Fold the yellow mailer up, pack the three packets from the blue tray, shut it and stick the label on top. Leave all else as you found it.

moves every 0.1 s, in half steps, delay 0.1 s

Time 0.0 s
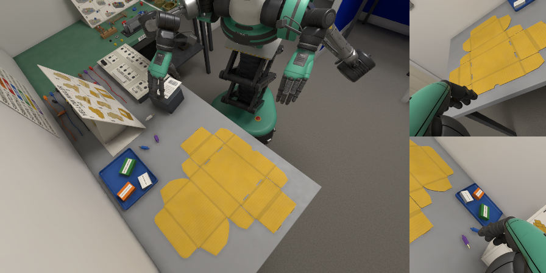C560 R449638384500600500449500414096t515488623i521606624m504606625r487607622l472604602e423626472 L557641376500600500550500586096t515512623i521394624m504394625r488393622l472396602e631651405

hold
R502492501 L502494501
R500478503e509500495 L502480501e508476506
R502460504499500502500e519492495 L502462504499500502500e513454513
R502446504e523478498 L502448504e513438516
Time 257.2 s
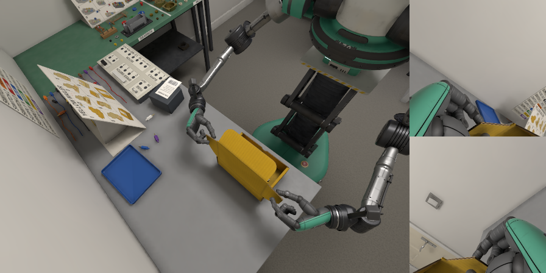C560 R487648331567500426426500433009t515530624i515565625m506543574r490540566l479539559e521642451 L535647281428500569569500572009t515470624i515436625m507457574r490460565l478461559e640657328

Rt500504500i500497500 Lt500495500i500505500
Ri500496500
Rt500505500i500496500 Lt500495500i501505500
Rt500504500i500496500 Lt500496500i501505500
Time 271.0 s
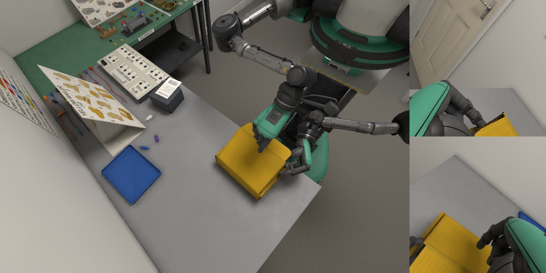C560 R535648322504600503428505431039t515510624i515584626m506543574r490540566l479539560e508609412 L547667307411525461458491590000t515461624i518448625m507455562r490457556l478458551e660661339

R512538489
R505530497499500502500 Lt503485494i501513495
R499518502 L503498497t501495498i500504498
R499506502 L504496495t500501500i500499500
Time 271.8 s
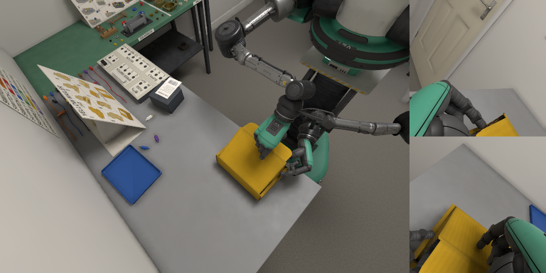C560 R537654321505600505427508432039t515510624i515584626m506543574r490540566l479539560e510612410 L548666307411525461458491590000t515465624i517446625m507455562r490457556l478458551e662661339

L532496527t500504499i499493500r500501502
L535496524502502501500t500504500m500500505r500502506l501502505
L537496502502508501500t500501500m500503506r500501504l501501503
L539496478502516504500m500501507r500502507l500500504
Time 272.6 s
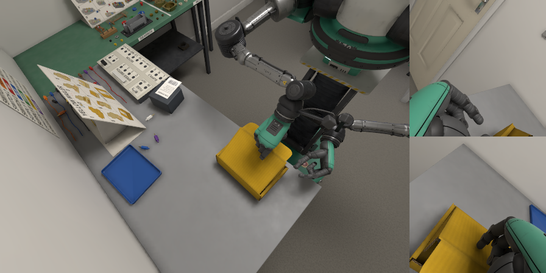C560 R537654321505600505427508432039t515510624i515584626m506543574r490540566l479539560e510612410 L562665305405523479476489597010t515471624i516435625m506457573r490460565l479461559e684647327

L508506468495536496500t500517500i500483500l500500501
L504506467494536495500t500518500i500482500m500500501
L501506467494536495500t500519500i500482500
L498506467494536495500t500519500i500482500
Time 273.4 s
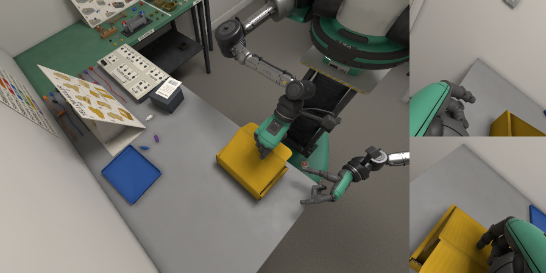C560 R537654321505600505427508432039t515510624i515584626m506543574r490540566l479539560e510612410 L562668294409530528529497596070t515511623i515396624m506457574r490460566l479461560e691626311

L487502471494536495500
L485504474495538493500
L482504475495538493500
L482502475494536495500
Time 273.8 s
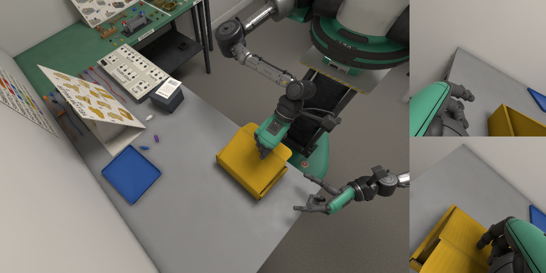C560 R537654321505600505427507432039t515510624i515584626m506543574r490540566l479539560e510612410 L559669289421535550553499585072t515512623i515395623m506457574r490460566l479461560e687631311

L481502476494536495500
L479502478494536495500
Rt501500500 L478500479494538495500
L478500479494538495500
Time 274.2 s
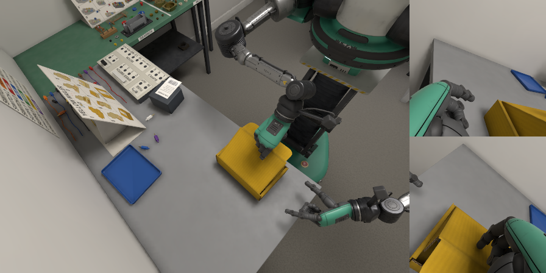C560 R537654321505600505427507432039t515510624i515584626m506543574r490540566l479539560e510612410 L556670285438539568574501568072t515512623i515395623m506457574r490460566l479461560e675636309

L477500481494536495500
L477500484495534493500
L485498490495522496500
L491500495
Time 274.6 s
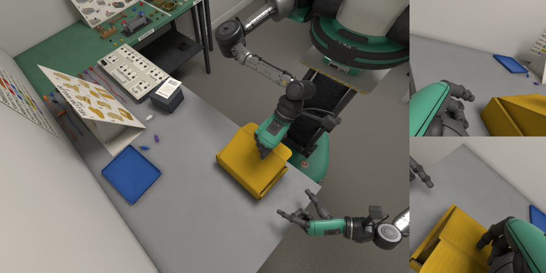C560 R537654321505600505427508432039t515510624i515584626m506543574r490540566l479539560e510612410 L552670282456543579587500549072t515512623i515395623m506457574r490460566l479461560e661637304

L480510502498498499500
L461518504
L449524505500496500500
Rt500504500i501497500 L446524505500496500500e456506503
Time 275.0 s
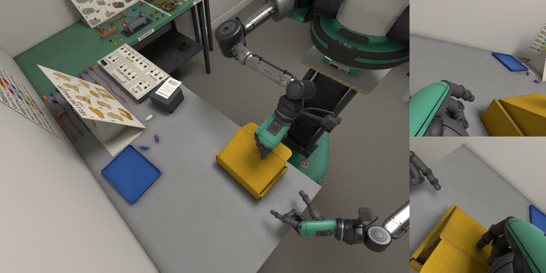C560 R537654321505600505427507432039t515509624i515584626m506543574r490540566l479539560e510612410 L547673282455544578587500550072t515512623i515395623m506457574r490460566l479461560e657638305

Rt500509500i501493500m500500498r500500498l500501498 L453518519500500500500
Rt500514499i501488499m500500497r500500497l501500497 L460506532498506499500
Rt500510499i500490499m500500497 L464502540498510499500
Rt500503500i500495500m500500497r500500497l501500497 L468500541498508499500
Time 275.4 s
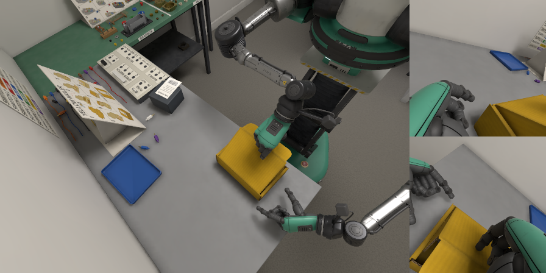C560 R537654321505600505427507432025t515520624i515577625m506543572r490540564l479539557e510612410 L536676288458544579588500547072t515512623i515395623m506457574r490460566l479461560e646640305

Rt500496500i500501500m500500497r500500497 L488502539500504500500
Rt500494501i500503500m500500497l500500498 L511500537
Ri500504500r500501498l500501499 L516500524
Rt500496500i500504500r499501499
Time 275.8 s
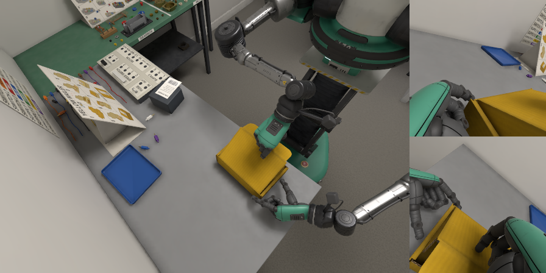C560 R537654321505600505427507432031t515515624i515578625m506543568r491540561l479539555e510612410 L536676295459544580589500545072t515512623i515395623m506457574r490460566l479461560e650641307

Rt500496500i500505500m500500506r500500504l500499503
Rt500496500i500505500r500499504l500499503
Rl500499503
Rt500498500r500500502l500500502
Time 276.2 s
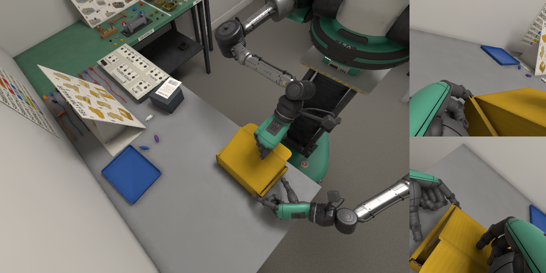C560 R537654321505600505427508432038t515511625i515584625m506543574r490540564l479539558e510612410 L536676295459544580589500545072t515512623i515395623m506457574r490460566l479461560e650641307

R502498501
hold
Ri500499500r500501501l500500501
hold
hold
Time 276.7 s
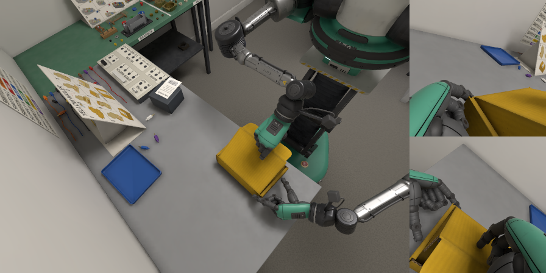C560 R537654321505600505427507432039t515510624i515584625m506543574r491541566l479539560e510612410 L536676295459544580589500545072t515512623i515395623m506457574r490460566l479461560e650641307

hold
hold
hold
hold
hold
hold
Ri499498500
hold
hold
hold
hold
hold
Ri501499500
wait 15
R502500501493500505500
R503504503487500513500
R503506503484502516500
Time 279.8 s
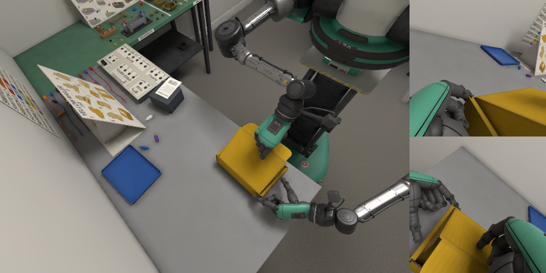C560 R537654321501600501427501431039t515510624i515583625m506543574r491541566l479539560e509612411 L536676295459544580589500545072t515512623i515395623m506457574r490460566l479461560e650641307

R502508501484502516500i500501500e498500506
R497512497483500517500
R492518494485500518500
R489520491487500515500
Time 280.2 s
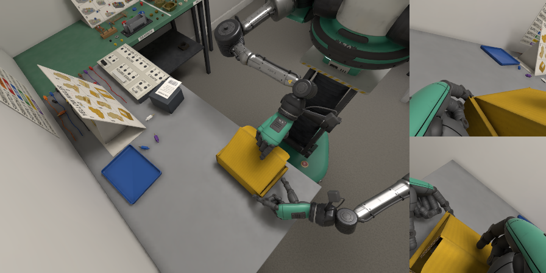C560 R536656320489599490428485433039t515509624i515584625m506543574r491541566l479539560e509613412 L536676295459544580589500545072t515512623i515395623m506457574r490460566l479461560e650641307

R488518490492500509500
R485518487
R485516487499500502500
R489512491t500503500
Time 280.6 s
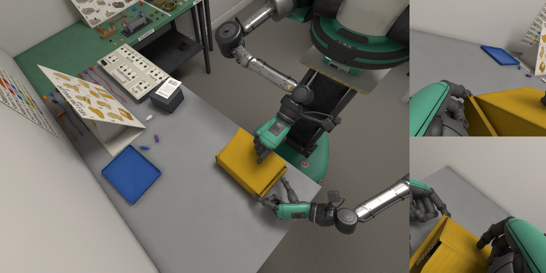C560 R533660318485598486429480433041t514507624i515584625m506543574r491541566l479539560e510614412 L536676295459544580589500545072t515512623i515394623m506457574r490460566l479461560e650641307

L499500502
Rt501504500
Rt501505500
R498500499
Li501503501
Rt502506500 Li501505502
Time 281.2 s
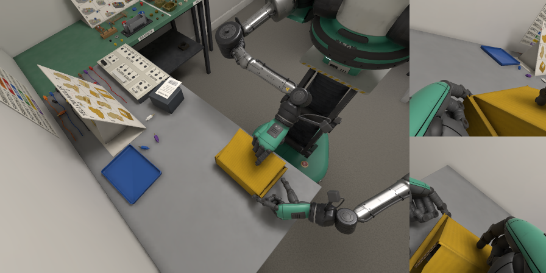C560 R533661318485598486429480433041t514508624i515584625m506543574r491541566l479539560e510615412 L536676295459544580589500545072t515512623i515394623m506457574r490460566l479461560e649641307

R495502496 Li501507502
R491508492496498502500 Li501508502
R492512491495498503500t502506501 Li501509502
R498518499494498508500 Li501509502
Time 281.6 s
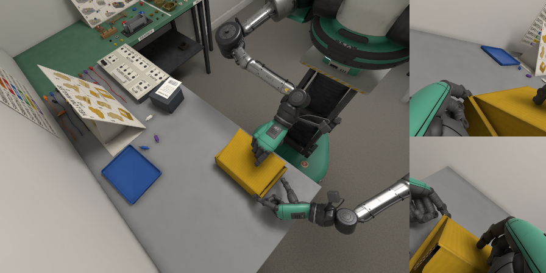C560 R532662317484598484430478433040t515509624i515584625m506543574r491541566l479539560e510615413 L536676295459544580589500546071t515512623i515397624m506457574r490460566l479461560e649641307

R503518503t502506501 Li501510503
R505516504503500497500t502507500 Li501511503
R503510503511502486500 Li501511503
R505502507519500480500e498488493
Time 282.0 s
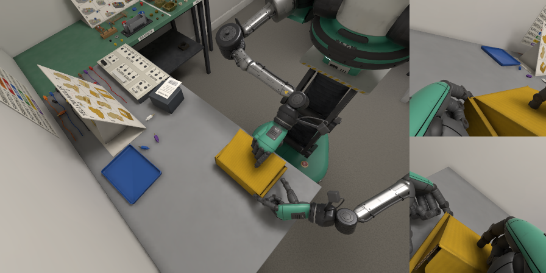C560 R533664317486598486429480432040t515510625i515586625m506543574r491541566l479539560e510616413 L536676295459544580589500546069t515512623i515400625m506457574r490460566l479461560e649641307

R508500509522500477500i500497501
R510504510518500481500
R512510510514500486500i500493501
R513512513513500487500t500505499i501491500
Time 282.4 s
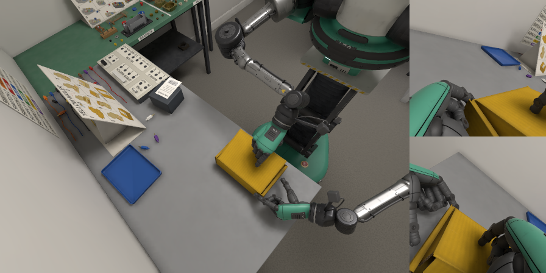C560 R535664319497600497428496431040t516512625i514590625m506543574r491541566l479539560e510615412 L536676295459544580589500546067t515512623i516405626m506457574r490460566l479461560e650641307

R511514512512500489500t499504499i501490500 L501500496i500504501
R508516509t499503499i502488500 L498500483i500502500
R506520505i502486500 L503496471i499497499
R505520504t500501500i502487500 L519492464i499489497
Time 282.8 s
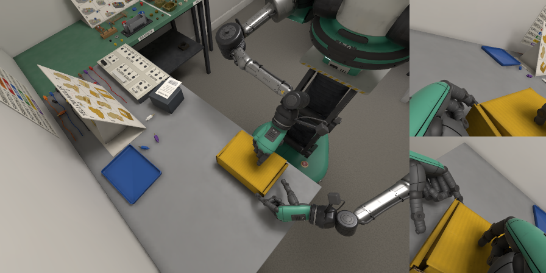C560 R536666321501600501428502431037t516513624i515586625m506543574r491541566l479539560e510616412 L536676293460544580589500545065t515512623i516408627m506457574r490460566l479461560e648641306

R505516504t499500500i501489500 L533488460i499487497
R504510501t500497500 L539486459i500490498
R503498505499500502500i501496500 L531488469
R503482515491500508500t500497500i501498500 L517494483
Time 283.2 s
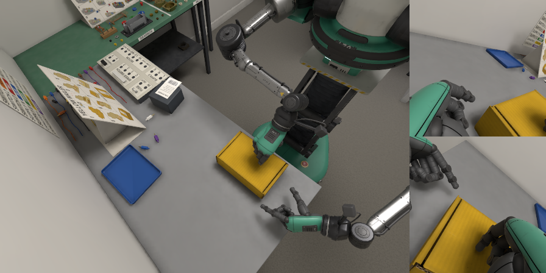C560 R537668321501600501428501431033t515512624i516577625m506543574r491541566l479539560e510616412 L543674285459544580589500545072t515512623i515394624m506457574r490460566l479461560e651639305

R501466521484500516500i500502500
R499458523482500519500i499507500e485484521
R499458523482500519500i499507500e488482518 Le503494497
R501460521482500519500
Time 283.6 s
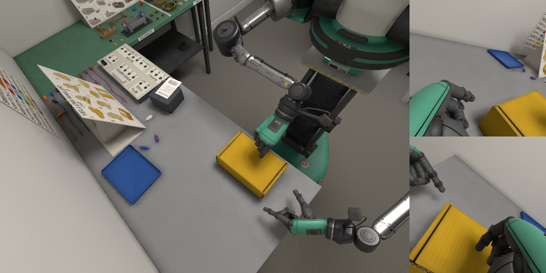C560 R536660325489599489429484432037t515510624i515582625m506543574r491541566l479539560e508614417 L544673284460544580589500545072t515512623i515394624m506457574r490460566l479461560e651638304

R500468518484500516500
R501482508
R500494503497500503500
R500500500
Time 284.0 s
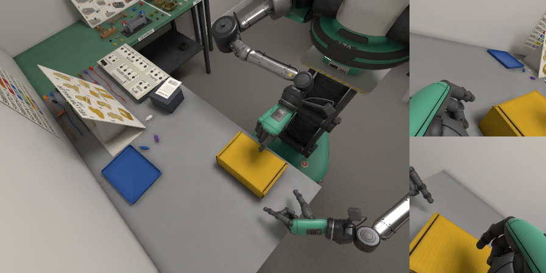C560 R536656327482596481431474433038t515510624i515583625m506543574r491541566l479539560e507613419 L544673284460544580589500545072t515512623i515394624m506457574r490460566l479461560e651638304

hold
hold
hold
hold
R500500500
hold
R500500500
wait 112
Re509534508
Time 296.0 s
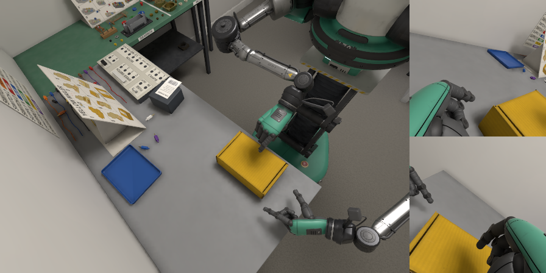C560 R536656327481596481431474433038t515510624i515583625m506543574r491541566l479539560e507613419 L544673284459544580589500545072t515512623i515394624m506457574r490460566l479461560e651638304

Re521566515
Re530578517
R497500500e536576517
Re540576515
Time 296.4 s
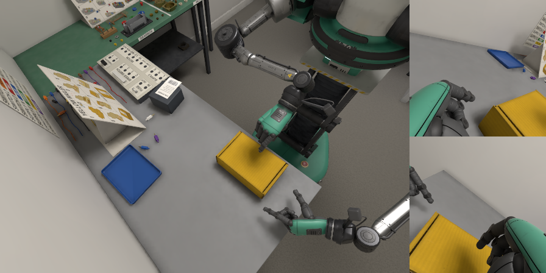C560 R536656327482597482431474433038t515510624i515583625m506543574r491541566l479539560e512628422 L544673284459544580589500545072t515512623i515394624m506457574r490460566l479461560e651638304

Re547574513
Re552570512
Re559566510
Re563564508
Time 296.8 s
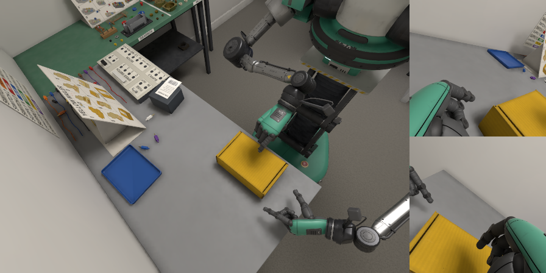C560 R536656327482597482431474433038t515510624i515583625m506543574r491541566l479539560e523642425 L544673284460544580589500545072t515512623i515394624m506457574r490460566l479461560e651638304

R499500502e569562505
Re574558504
Re581552502
Re587544499
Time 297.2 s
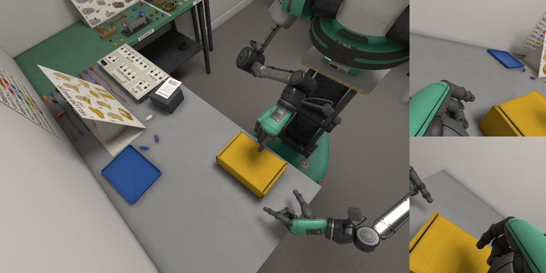C560 R536656327482597482431474433038t515510624i515583625m506543574r491541566l479539560e538654426 L544673284460544580589500545072t515512623i515394624m506457574r490460566l479461560e651638304

Re591540497
Re593534494
R499502502t500503500i500498500e596526494 Lt501496501i500501500
R478502523494500508500t500508500i500493500e537516533 L509482502494492495500t500488502i499506502
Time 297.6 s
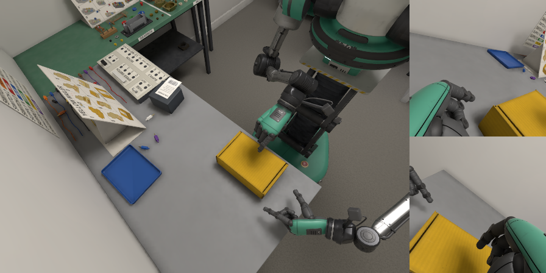C560 R536656327482597481431474433038t515510624i515583625m506543574r491541566l479539560e557662425 L544673284460544580589500545072t515512623i515395624m506457574r490460566l479461560e651638304

R451502550483498517500t500513500i500487500e476506589 L522460508485482490500t500483501i499511501
R431500570475496524500t500512500i500488500e455500629 L528444516480478486500t500485501i500515501
R429500576472496524500t500509500i500490500e468490639 L529440521479478485500t500489500i500512500
R429502573475496524500t500502500i500497500l500500499e476476639 L530438517479478485500t500488500i500510500
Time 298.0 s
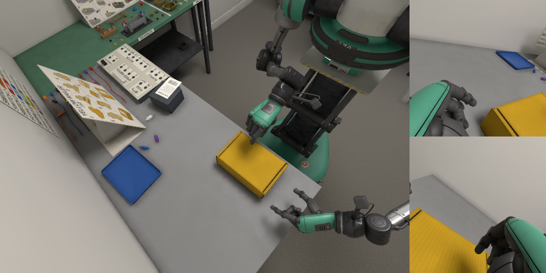C560 R525656337471591469436458436020t515523624i515571625m506543574r491541566l479539560e552662448 L548666286454556570583498556048t515495624i515409625m506457574r490460566l479461560e668629300

R430502569475496524500t500497500i499500500l501500500 L531440516480476486500t500486500i500512500
R428502568475494524500t500501500i500499500 L528440516482476485500t500487500i500512500
R429504571474494525500t500504499i500494499 L529442519482478485500t500490500i500511500
R429502571474496525500t500499500i500499500 L519456511488484490500t500502500i500501500
